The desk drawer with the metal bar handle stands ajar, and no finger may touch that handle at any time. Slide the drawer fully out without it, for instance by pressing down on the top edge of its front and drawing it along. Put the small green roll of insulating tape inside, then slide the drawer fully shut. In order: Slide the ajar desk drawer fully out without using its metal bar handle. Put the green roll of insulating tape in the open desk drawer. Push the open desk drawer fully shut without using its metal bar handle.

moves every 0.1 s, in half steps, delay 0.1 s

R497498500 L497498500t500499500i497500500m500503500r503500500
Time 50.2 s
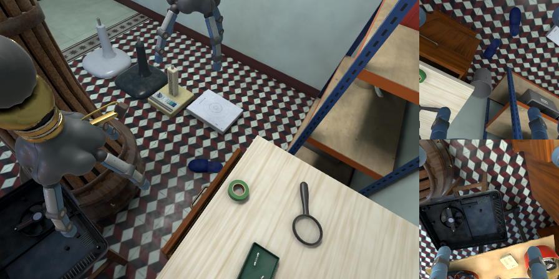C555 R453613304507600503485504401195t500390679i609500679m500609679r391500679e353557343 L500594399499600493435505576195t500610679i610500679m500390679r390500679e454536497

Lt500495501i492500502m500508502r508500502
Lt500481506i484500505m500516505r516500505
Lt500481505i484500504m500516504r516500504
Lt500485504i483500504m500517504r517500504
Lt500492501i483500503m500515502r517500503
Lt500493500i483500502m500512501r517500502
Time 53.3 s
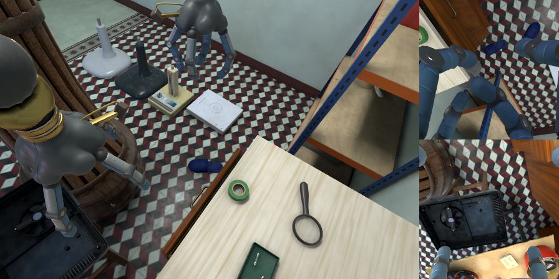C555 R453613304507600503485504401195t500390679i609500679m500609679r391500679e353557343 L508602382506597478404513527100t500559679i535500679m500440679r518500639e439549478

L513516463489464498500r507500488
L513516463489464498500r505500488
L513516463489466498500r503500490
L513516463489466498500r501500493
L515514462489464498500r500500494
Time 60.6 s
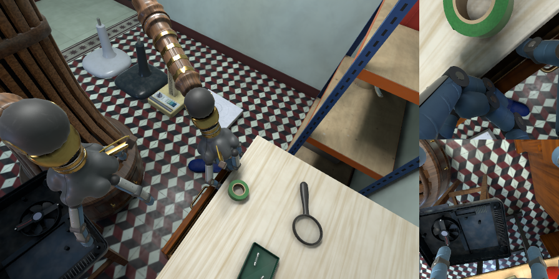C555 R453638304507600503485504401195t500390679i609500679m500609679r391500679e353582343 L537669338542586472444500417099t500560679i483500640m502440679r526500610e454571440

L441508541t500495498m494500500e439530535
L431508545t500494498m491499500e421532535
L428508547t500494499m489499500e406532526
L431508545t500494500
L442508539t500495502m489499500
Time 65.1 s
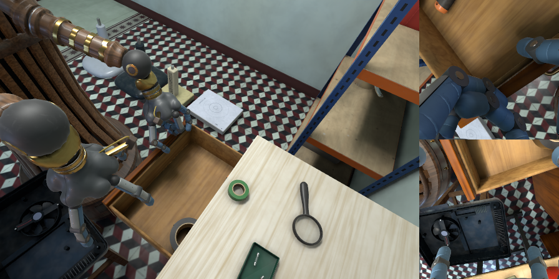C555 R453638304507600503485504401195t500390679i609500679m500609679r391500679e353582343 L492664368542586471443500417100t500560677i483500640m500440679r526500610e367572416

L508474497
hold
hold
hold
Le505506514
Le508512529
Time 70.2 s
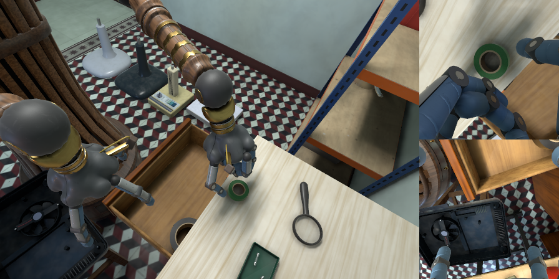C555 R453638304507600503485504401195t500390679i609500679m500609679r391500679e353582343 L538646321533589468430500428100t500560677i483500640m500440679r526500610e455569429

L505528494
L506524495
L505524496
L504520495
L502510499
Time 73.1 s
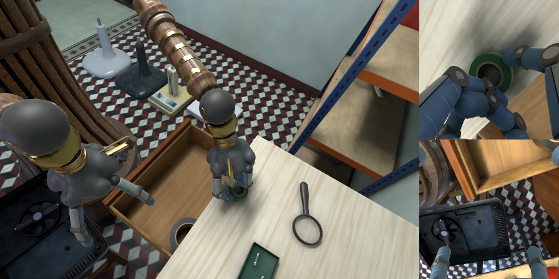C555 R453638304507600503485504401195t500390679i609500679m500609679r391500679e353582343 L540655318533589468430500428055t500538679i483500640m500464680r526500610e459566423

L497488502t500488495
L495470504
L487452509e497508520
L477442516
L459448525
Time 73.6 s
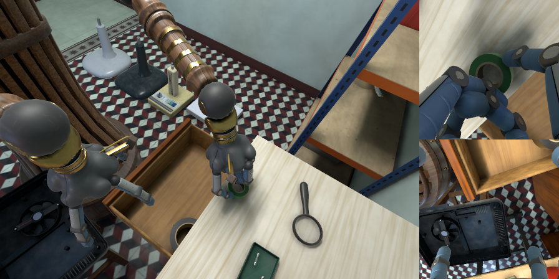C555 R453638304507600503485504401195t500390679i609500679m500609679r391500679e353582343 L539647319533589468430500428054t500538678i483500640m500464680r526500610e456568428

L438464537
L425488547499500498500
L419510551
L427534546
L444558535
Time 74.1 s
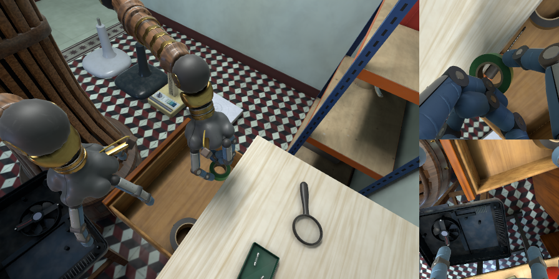C555 R453638304507600503485504401195t500390679i609500679m500609679r391500679e353582343 L523642329533588467430500428054t500538678i483500640m500464680r526500610e438578437

L464578521
L483588510
L494588505
L497588502499500498500e524494495
L496586501
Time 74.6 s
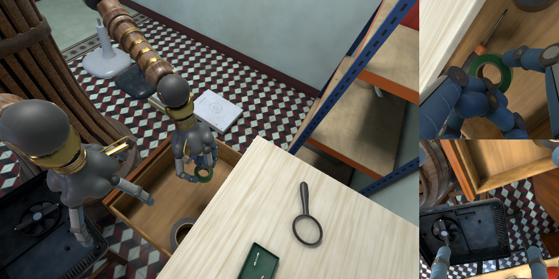C555 R453638304507600503485504401195t500390679i609500679m500609679r391500679e353582343 L515663335533589468431500428054t500538678i483500640m500464680r526500610e429580439

L498584504
L497578502
L498564501
L498550501
L498536501
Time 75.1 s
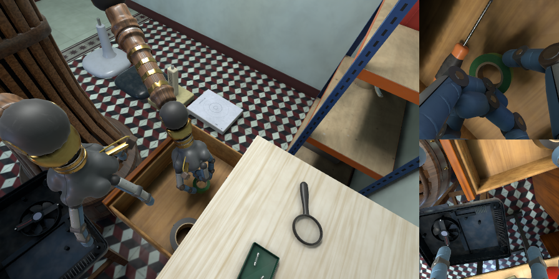C555 R453638304507600503485504401195t500390679i609500679m500609679r391500679e353582343 L514686335534588467431500428054t500538678i483500640m500464680r526500610e436578434

L498526501
L498522501
L497516500
hold
L498498501
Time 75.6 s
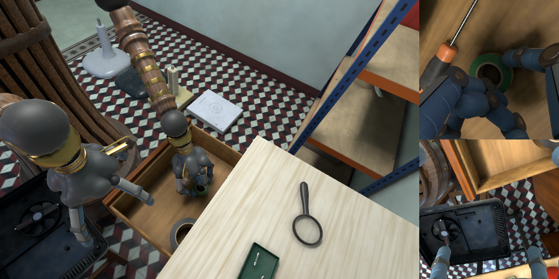C555 R453638304507600503485504401195t500390679i609500679m500609679r391500679e353582343 L514694335534588467431500428054t500538678i483500640m500464680r526500610e440576430

hold
hold
hold
Lt500514500m500492500
Lt500512499m500493499
Lt500512499m500493499
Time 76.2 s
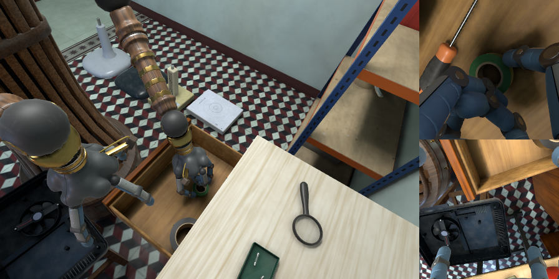C555 R453638304507600503485504401195t500390679i609500679m500609679r391500679e353582343 L514694335534588467430500428057t500540678i483500640m500463680r526500610e441576430

Lt500512499m500493499
Lt500508499m500492500
Lt500503500m500491500
Lt500499500m500490500
Lm500490500
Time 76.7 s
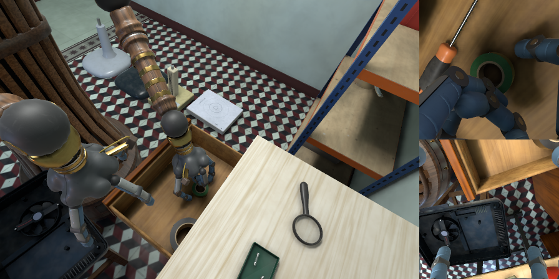C555 R453638304507600503485504401195t500390679i609500679m500609679r391500679e353582343 L514694335534588467430500428088t500557677i483500640m500449679r526500610e441576430

Lt500501501m500492500
Lt500503502
Lt500503502
Lt500502501
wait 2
Le499498491
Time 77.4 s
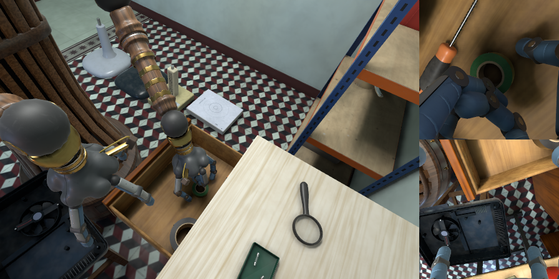C555 R453638304507600503485504401195t500390679i609500679m500609679r391500679e353582343 L514694335534588467430500428100t500560679i483500640m500440679r526500610e441576430

hold
Le492500489
hold
Le491502487
L498492501
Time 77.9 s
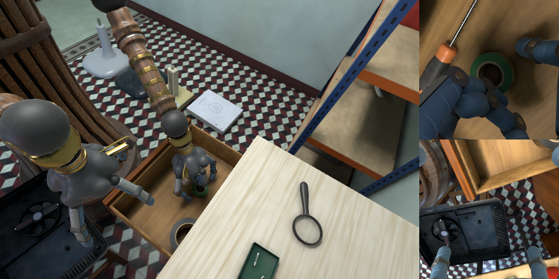C555 R453638304507600503485504401195t500390679i609500679m500609679r391500679e353582343 L514694335534588467430500428100t500560679i483500640m500440679r526500610e438576429

L492474503
L493454507
L488440511
L482426513
L474414519
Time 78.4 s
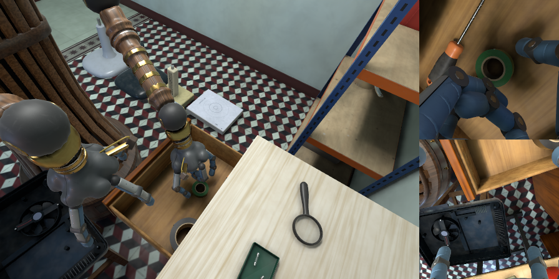C555 R453638304507600503485504401195t500390679i609500679m500609679r391500679e353582343 L513685336534588467430500428100t500560679i483500640m500440679r526500610e430579433

L466410525
L457414536
L451426548
L441444562498496497500
L435464574496494495500
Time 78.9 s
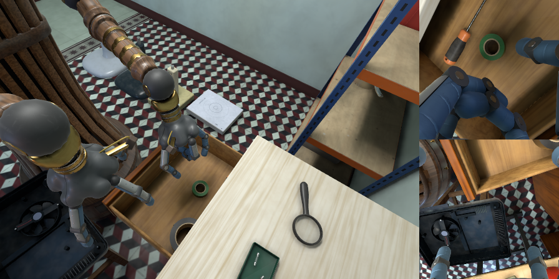C555 R453638304507600503485504401195t500390679i609500679m500609679r391500679e353582343 L501661346534588466430500428100t500560679i483500640m500440679r526500610e402583445

L431484579496494495500
L436496579496494495500
L443500571496494495500e417484545
L455500557499494496500e449486549
L475502530e480492530
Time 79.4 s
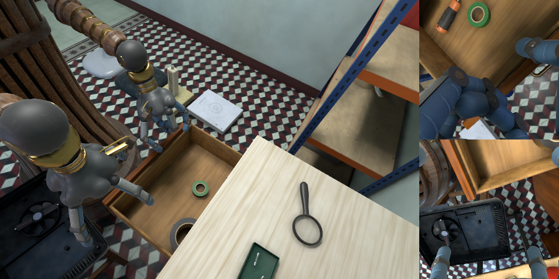C555 R453638304507600503485504401195t500390679i609500679m500609679r391500679e353582342 L485658366539585465434499425100t500560679i483500640m500440679r526500610e376580457

hold
L500500500500500500500
L500498500
hold
L490502507t500493500i518500517m500507500r480500538
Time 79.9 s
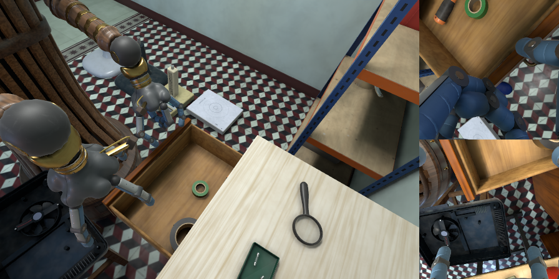C555 R453638304507600503485504401195t500390679i609500679m500609679r391500679e353582342 L483658369540585466435500424100t500560679i483500640m500440679r526500610e376579458

L472514526t500498500i565500536m500502500r428500568
L450528544t500506500i572500535m500495500r420500564
L432536556499500498500t500514500i560500517m500487500r431500535e444478543
L425540564t500517500i541500504m500483500r451500508e442472549
L425542567499500498500t500517500i529500500m500482500r465500502e441470545
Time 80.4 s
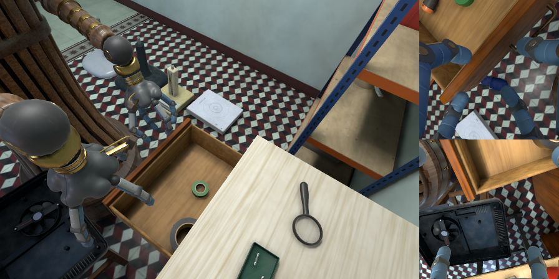C555 R453638304507600503485504401195t500390679i609500679m500609679r391500679e353582343 L473663377540585465435500424106t500564679i552500679m500437679r454500677e366576464

L430548563t500517500i523500500m500482500r472500501
L442560552499500498500t500517500i519500500m500482500r478500500
L457570536t500516499i518500499m500482499r481500499
L480580520t500517499i518500499m500482499r482500499
L500578503t500518499i518500499m500482499r483500499
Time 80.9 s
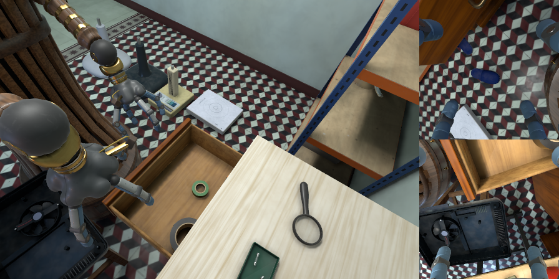C555 R453638304507600503485504401195t500390679i609500679m500609679r391500679e353582342 L456681393541584464435500424168t500594679i594500679m500406679r406500679e357570472

L516558491t500511500i513500500m500487500r487500500
L524536482t500505500
L531516478t500502500
L537504476t500501500
L543500471499500498500
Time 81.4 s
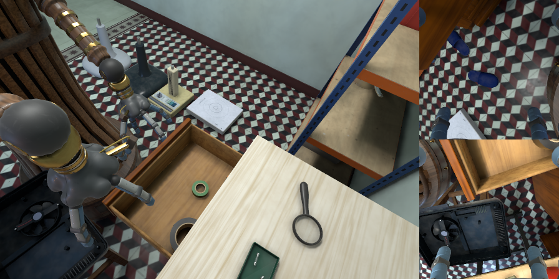C555 R453638304507600503485504401195t500390679i609500679m500609679r391500679e353582342 L461693389542584464435500424195t500609679i610500679m500390679r390500679e364575467

L559502459i506499498
L578504448497500500500i512499497e574526466
L590504440497500500500i516499495e585526463
L593502438499500498500i519498494e587524457
L591502439499500498500i520498493
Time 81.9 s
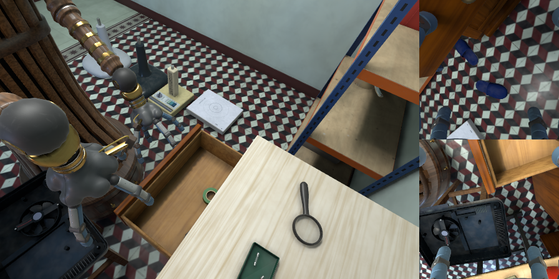C555 R453638304507600503485504401195t500390679i609500679m500609679r391500679e354582342 L479694377545580461435500424195t500609679i599501682m500390679r390500679e382581458

L590500440497498500500i522498492
L591498439497498500500i523498491
L593498438499500498500i524498491
L593498438498500497500i525497490
L593496438496500495500i525497489
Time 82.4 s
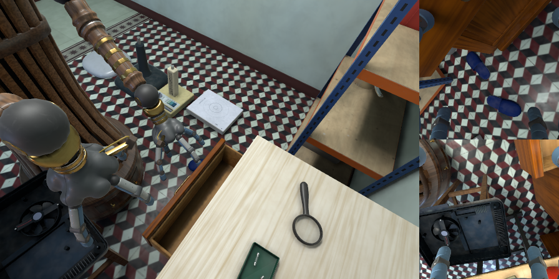C555 R453638304507600503485504401195t500390679i609500679m500609679r391500679e353582342 L501696362548578459435500424195t500609679i603501681m500390679r390500679e405583446

L591494439495500496500i525497488
L585494443496500498500i526497488
L576492448496498498500i526497488
L559490459i525497488
L542490472i525497488
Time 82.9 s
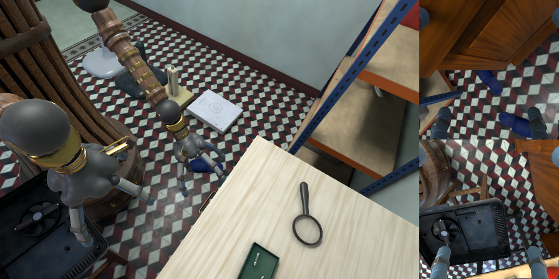C555 R453638304507600503485504401195t500390679i609500679m500609679r391500679e353582343 L520698349550575457435500424195t500610679i607501680m500390679r390500679e425581436

L523490484500500500500
hold
hold
L510492493i519498490
L513492491i517498491
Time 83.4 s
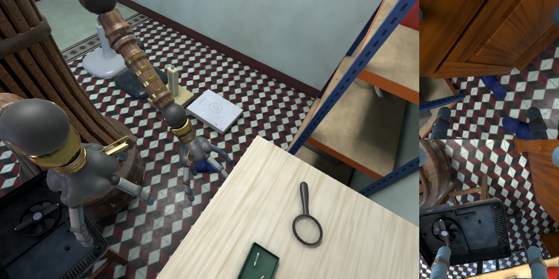C555 R453638304507600503485504401195t500390679i609500679m500609679r391500679e353582343 L524697346551574456435500424195t500610679i614499677m500390679r390500679e429579432

L516492488i516498492
L518492487i515498493
L518492487i514498493
L498498501500500500500i513498494
Li513498493
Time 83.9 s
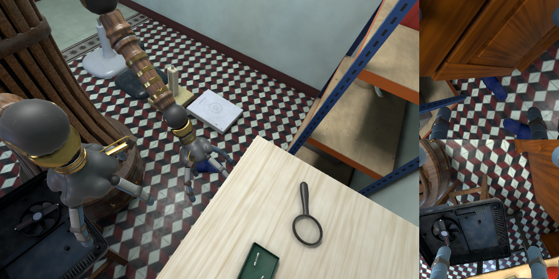C555 R453638304507600503485504401195t500390679i609500679m500609679r391500679e353582343 L525697345552573455435500424195t500610679i614499677m500390679r390500679e430579432

Li507499496
Li500500499
Li499501500
Li496501502
Li494501503
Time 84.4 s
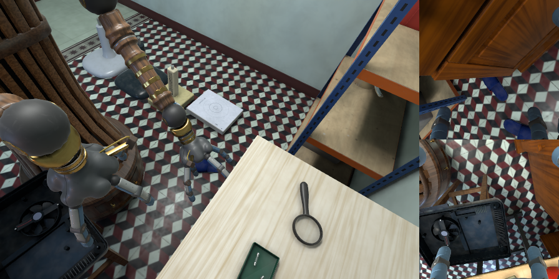C555 R453638304507600503485504401195t500390679i609500679m500609679r391500679e353582343 L525697346552573455435500424195t500610679i621498674m500390679r390500679e430579432

L491500504i492501504
L475500516i493501503
L452496532i494501503
L433488544
L423482551i497500501
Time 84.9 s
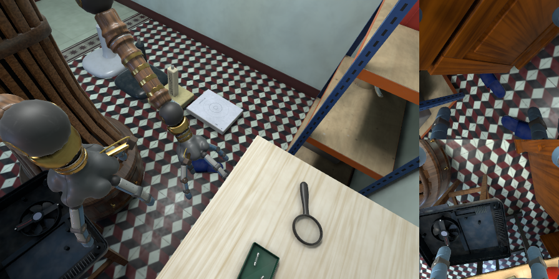C555 R453638304507600503485504401195t500390679i609500679m500609679r391500679e353582343 L520697349551574456435500424195t500610679i613500678m500390679r390500679e423581436

L424476552
L432474546
L445474540
L464480526
hold
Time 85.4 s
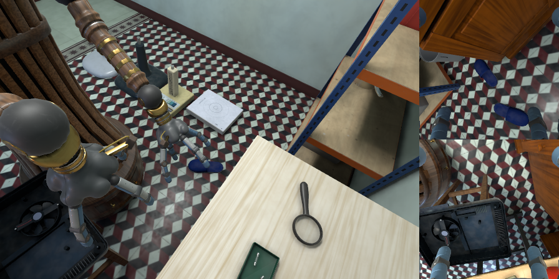C555 R453638304507600503485504401195t500390679i609500679m500609679r391500679e353582343 L501691362551574456434500424195t500609679i609500679m500390679r390500679e398583450

hold
hold
hold
hold
hold
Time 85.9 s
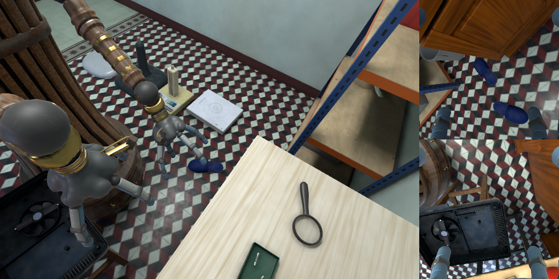C555 R453638304507600503485504401195t500390679i609500679m500609679r391500679e353582342 L500690363551574456435500424195t500609679i610500679m500390679r390500679e396583451

hold
hold
hold
hold
hold
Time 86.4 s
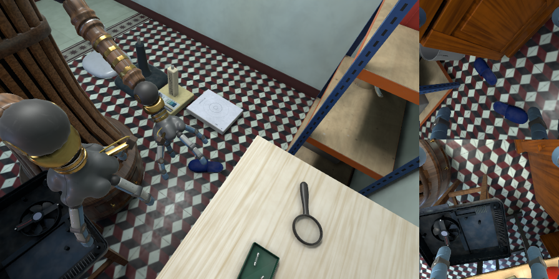C555 R453638304507600503485504401195t500390679i609500679m500609679r391500679e353582343 L500690363551574456435500424195t500609679i610500679m500390679r390500679e396583451

hold
hold
hold
hold
hold
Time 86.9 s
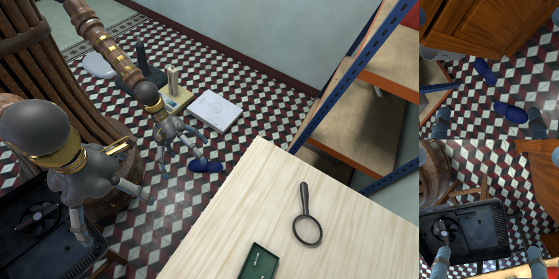C555 R453638304507600503485504401195t500390679i609500679m500609679r391500679e353582343 L500690363551574456435500424195t500609679i610500679m500390679r390500679e396583451

done
